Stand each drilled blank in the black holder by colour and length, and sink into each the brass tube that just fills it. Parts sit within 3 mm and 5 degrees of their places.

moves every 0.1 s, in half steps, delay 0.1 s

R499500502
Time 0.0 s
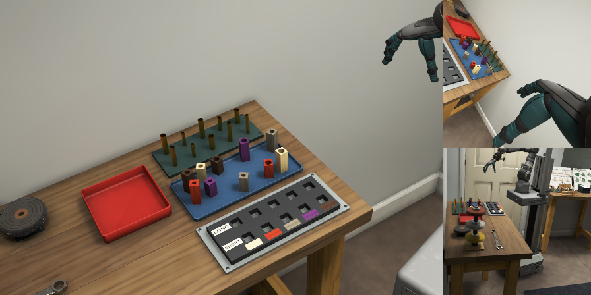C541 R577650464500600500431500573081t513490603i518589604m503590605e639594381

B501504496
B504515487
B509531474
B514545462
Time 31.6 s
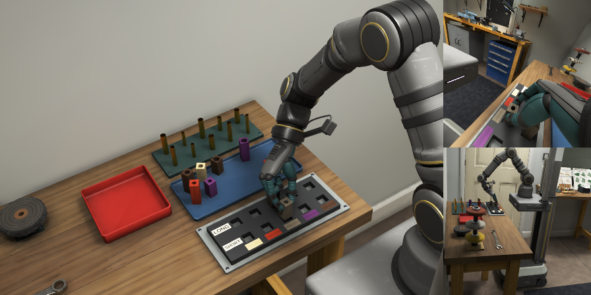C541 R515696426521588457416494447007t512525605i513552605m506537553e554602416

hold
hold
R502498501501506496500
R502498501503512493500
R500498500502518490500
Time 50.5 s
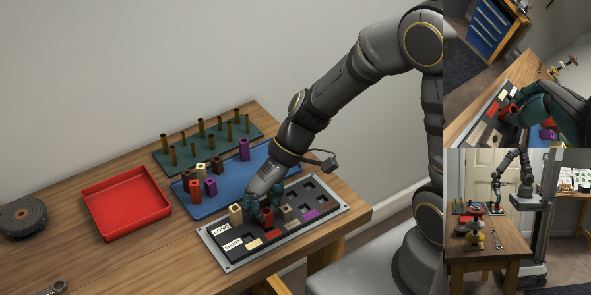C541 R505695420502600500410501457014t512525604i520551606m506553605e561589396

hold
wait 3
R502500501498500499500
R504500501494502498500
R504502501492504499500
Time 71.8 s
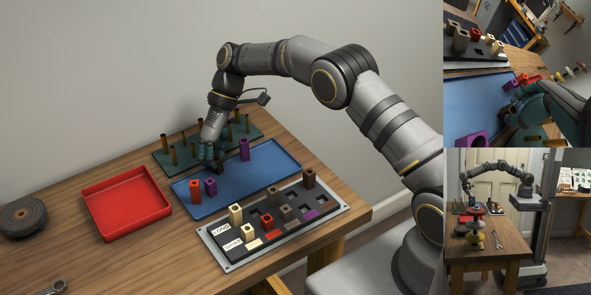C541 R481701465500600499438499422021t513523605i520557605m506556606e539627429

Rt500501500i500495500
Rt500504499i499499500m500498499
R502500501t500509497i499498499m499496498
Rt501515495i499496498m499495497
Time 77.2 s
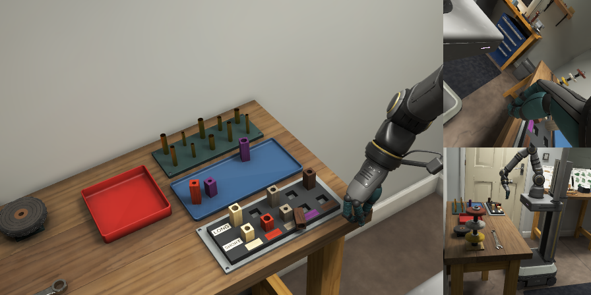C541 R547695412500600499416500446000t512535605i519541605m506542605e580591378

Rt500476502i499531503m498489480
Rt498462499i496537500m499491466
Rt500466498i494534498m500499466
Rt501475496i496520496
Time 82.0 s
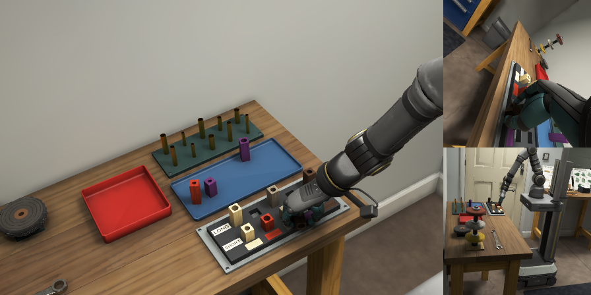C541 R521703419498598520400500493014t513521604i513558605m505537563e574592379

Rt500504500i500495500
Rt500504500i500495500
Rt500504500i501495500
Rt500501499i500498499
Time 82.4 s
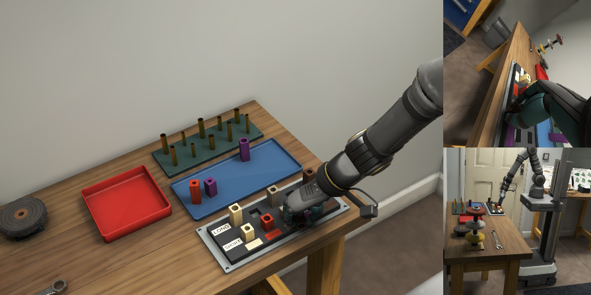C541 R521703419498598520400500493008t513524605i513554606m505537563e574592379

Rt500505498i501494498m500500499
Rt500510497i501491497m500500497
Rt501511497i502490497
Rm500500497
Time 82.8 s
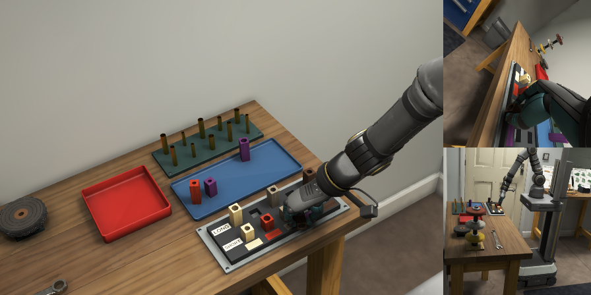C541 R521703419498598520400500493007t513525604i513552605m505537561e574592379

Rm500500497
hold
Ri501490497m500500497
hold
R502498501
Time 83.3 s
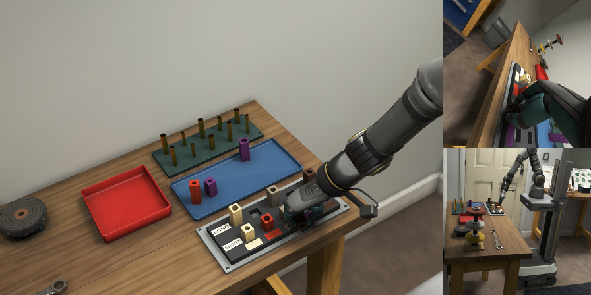C541 R521703419498598520400500493006t513526604i514552605m505537557e574592379

R504488501m500500498
R506476500
R506458500
R504446501498500499500m500500498
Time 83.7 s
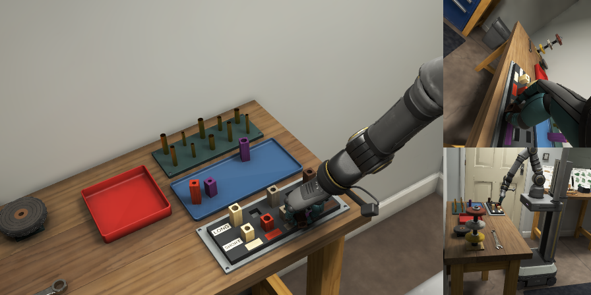C541 R522701419498598520400500493006t513526604i513552605m505537555e575591377

R503442508487508499500
R507448516473518498500
R512458524457532500500
R517470528445540502500
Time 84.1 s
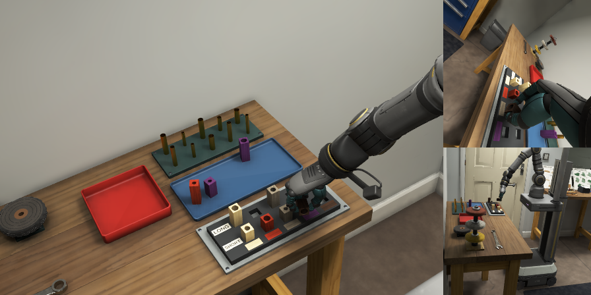C541 R523692419499599513400500497006t513526604i513552605m505537553e578589371

R520478532439544506500
R521484532439546508500
R521488532439546512500
R522492531439546516500
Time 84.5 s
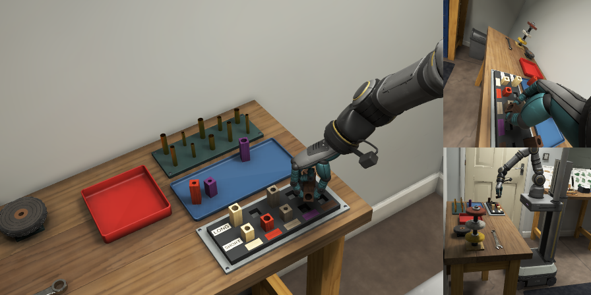C541 R526687423496598479402501522006t513526604i513552605m505537553e577590376

R524494531442546522500
R525496529444546527500
R525498529447546530500
R524502527448546533500
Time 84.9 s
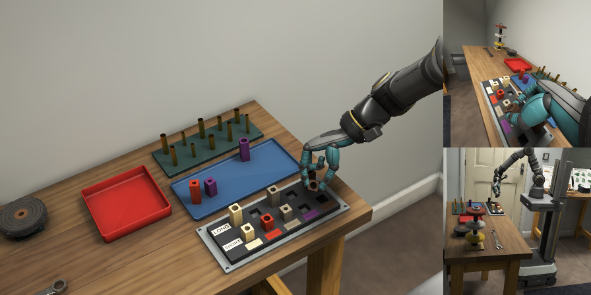C541 R529685428475583450412503548006t513526604i513552605m505537553e578594385

R526504526451544536500
R525506523452544539500t502510497m500501499
R525510523455546542500
R523516522458546546500
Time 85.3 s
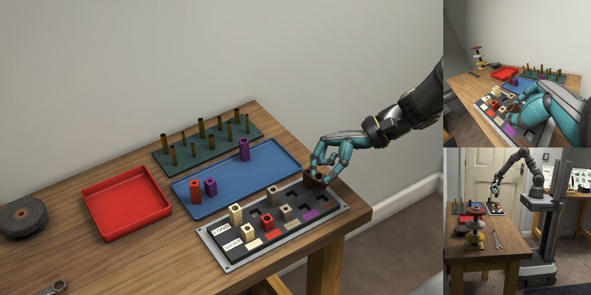C541 R532685432444556439428504569007t513526604i513552605m505537553e582599394

R522528520465542544500
R517538516473534539500
R511546509484522524500
R505548504
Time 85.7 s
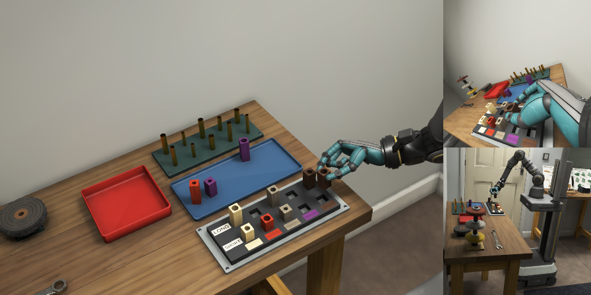C541 R535688436419524447447505585007t514526604i513553605m505538552e587608403

R500540500
R498530499500500500500
R500516500
hold
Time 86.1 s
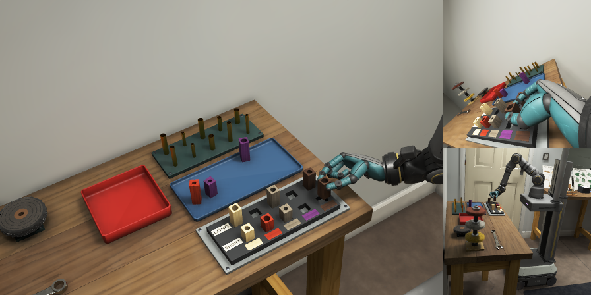C541 R536695436415519450450505587007t514526604i513552605m505538552e589615409

R500502500
hold
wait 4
R497500501
hold
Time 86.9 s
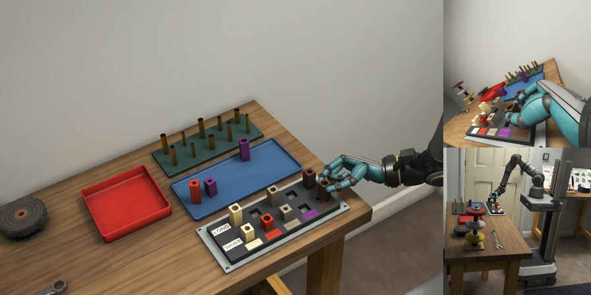C541 R536696436415519450450505587007t514526604i513553605m505538552e589616409

hold
hold
R499502502506504500500
R499504502513506501500
R499506502513506501500
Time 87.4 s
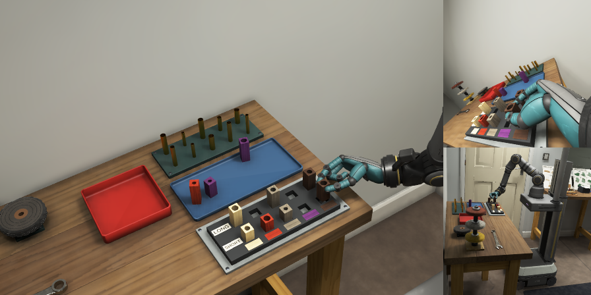C541 R535697436415520452452504587007t514526604i513553605m505538552e589616409

hold
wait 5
R500500500
R500504500500498500500
R500506500
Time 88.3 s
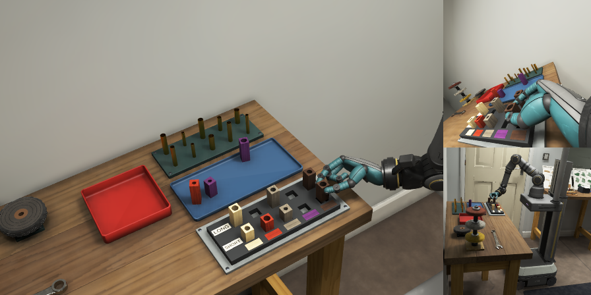C541 R535697437414521454453500588007t514526604i513552605m505538552e589617410

R499508502
R499506502
R500508500
R500508500
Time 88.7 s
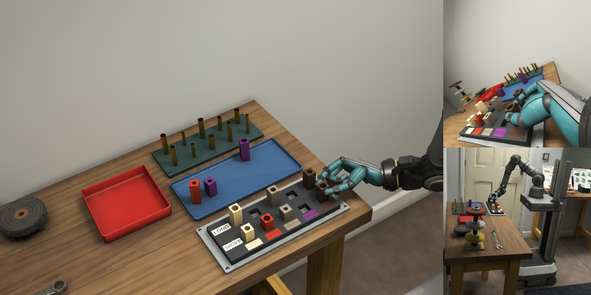C541 R535699437414521454452499588007t514526604i513553605m505538552e589618410

R500510500
R500512500
R500512500
R500510500
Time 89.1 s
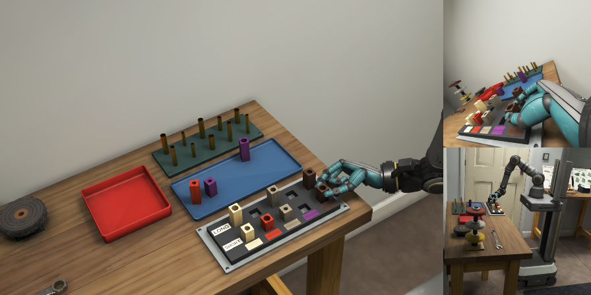C541 R535700437414521454452499588007t514526604i513553605m505538552e589619411

R500506500
R500504500
hold
hold
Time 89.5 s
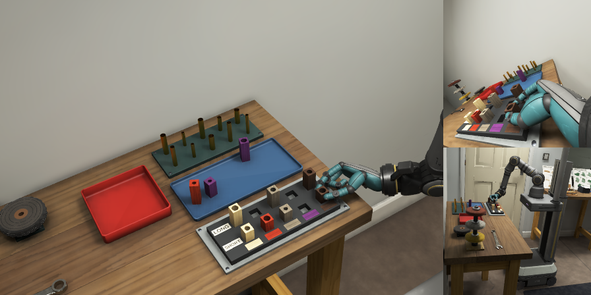C541 R535702436414521454452499588007t514526604i513553605m505538552e589620412

hold
Rt500505499i500495499
Rt499500500i500499500
Rt500499500i500501500
Rt500498500i500501500
Rt500498500i500502500
R501498503t500498500i500502500
Ri500502500
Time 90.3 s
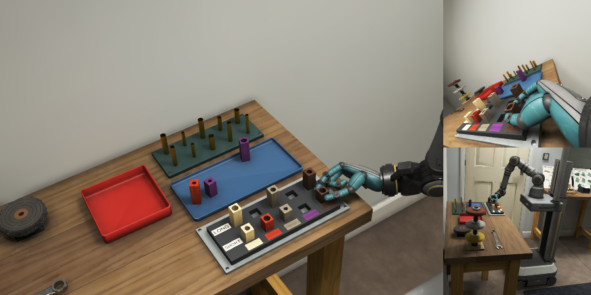C541 R535702436414521454452500588010t514524604i513555605m505538552e589621412

Ri500502500m500499503
R500500500t500498500i500502500m500499505
Rt499498500m500500506
Rm500500505
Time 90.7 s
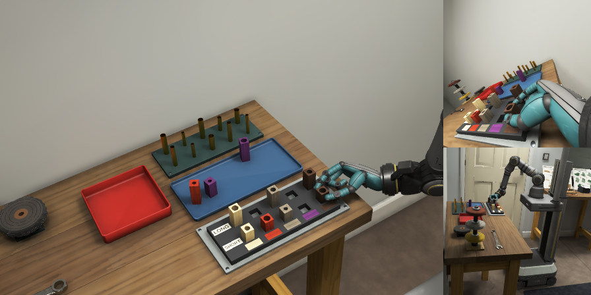C541 R535702437414521454452500588012t514522604i513557605m505537555e589620412

R502498501m500500502
R506494502m500500502
R509488506m500500502
R512482507
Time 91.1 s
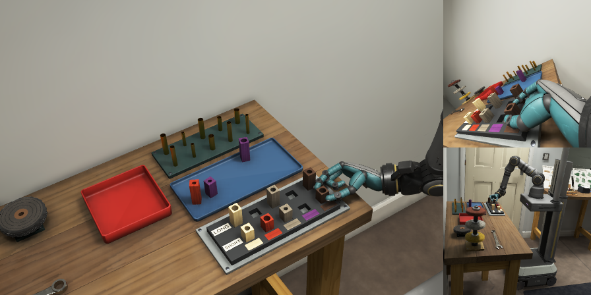C541 R536702437414521454452500588014t513521604i513558605m505537559e590620412

R514478508m500500502
R515468510501496496500
R516454513506488490500m500500502
R513448516513474479500
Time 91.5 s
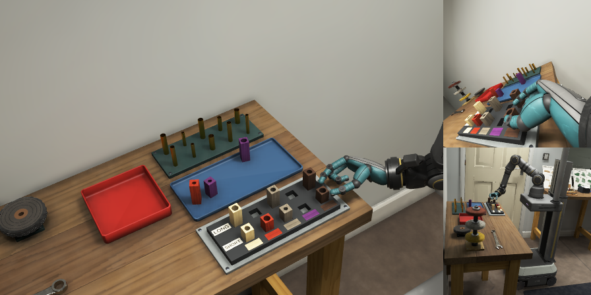C541 R538698438414522453452500588014t513521604i513558605m506537561e590617410

R507452514521460470500
R497462512528450464500
R492468510534446464500
R490474509538446466500
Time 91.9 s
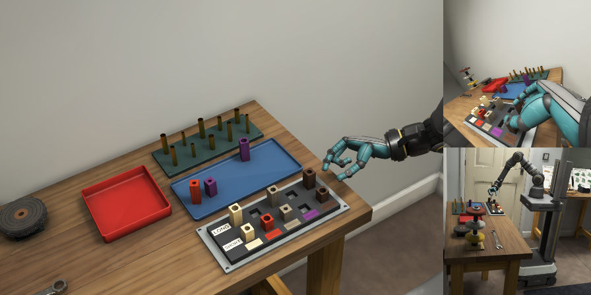C541 R540690440430540441435500576014t513521604i513558605m506537562e587610405

R489476506541446469500
R487478506544448472500
R486478503545448475500
R487480501548448478500
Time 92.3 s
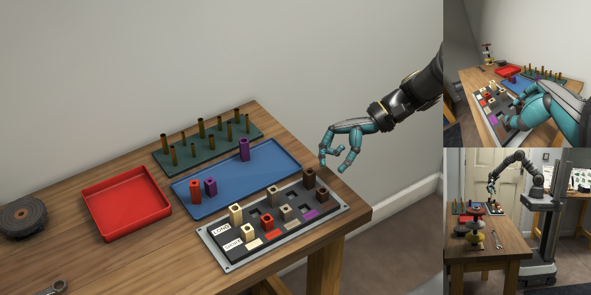C541 R539686441466570437412499547014t513521604i513558605m506537562e580605400

R486482498550448483500
R486482498553450487500
R486482497553450491500
R486484497552452493500
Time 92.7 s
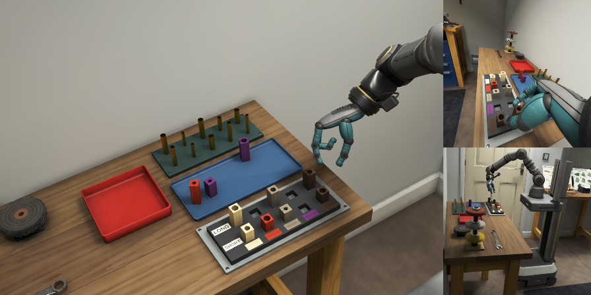C541 R537684441489587452402499520014t513521604i513558605m506537562e577602397

R485486494553456498500
R485488494549464501500
R484490491544474503500
R486492492533482503500
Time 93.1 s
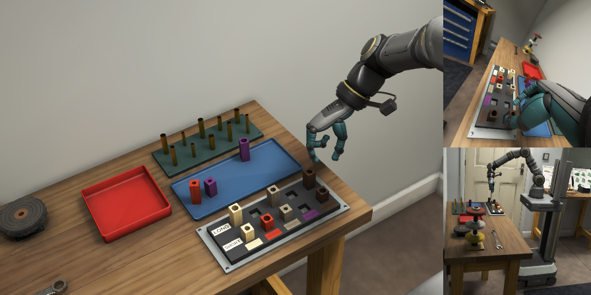C541 R535682441501599485400500490014t513521604i513558605m506537562e576596388

R486494492523492503500
R489496496514496502500
R493500497
hold
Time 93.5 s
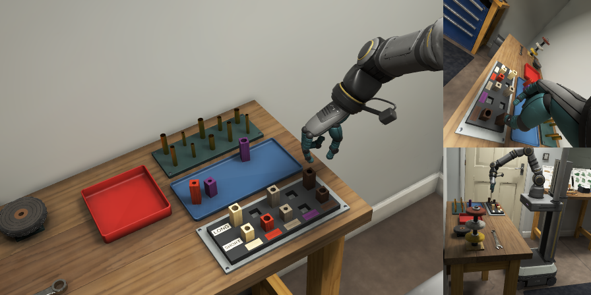C541 R533681441500600499401500485014t513521604i513558605m506537562e577594384

R500500500
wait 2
B504500500
B516500500
B533501500
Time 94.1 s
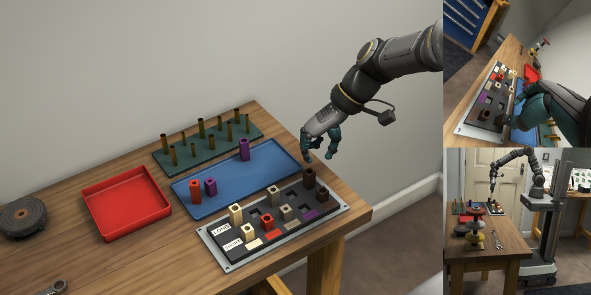C541 R532681441500600500401500485014t513521604i513558605m506537562e576594386

B548501500
B554501500
B552501500
B542501500
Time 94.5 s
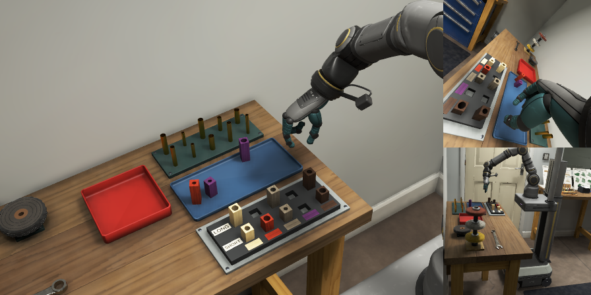C541 R522681458500600500401500485014t513521604i513558605m506537562e566594403

B526501500
hold
hold
hold
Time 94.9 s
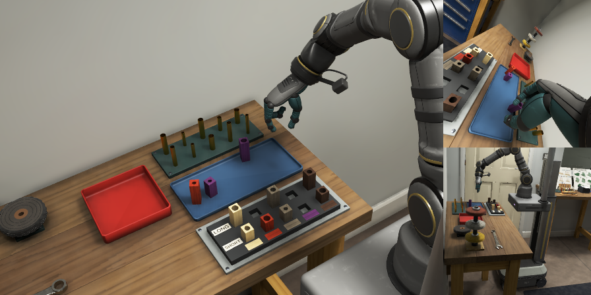C541 R517681466500600500401500485014t513521604i513558605m506537562e562594409

hold
hold
hold
hold
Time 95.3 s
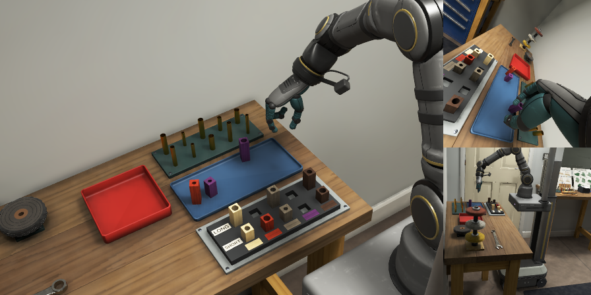C541 R518681465500600500401500485014t513521604i513558605m506537562e562594408

Rt500499500i500501500
Rt500493501i500508501m499500508
Rt500483502i501517502m498506525
Rt500474500i504526500m498528539
Rt500475498i506521498m500546534
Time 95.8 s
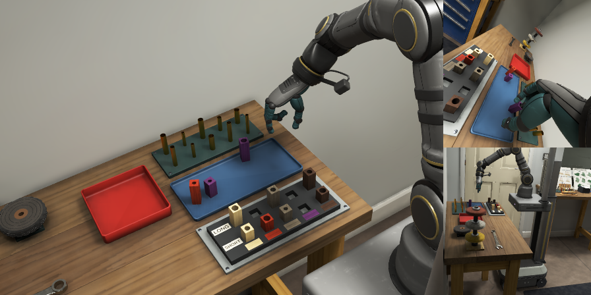C541 R518681465500600500401500485030t513511606i513570607m505538578e562594408

Ri506515497m499545519
Rm503529504
Rm502515500
hold
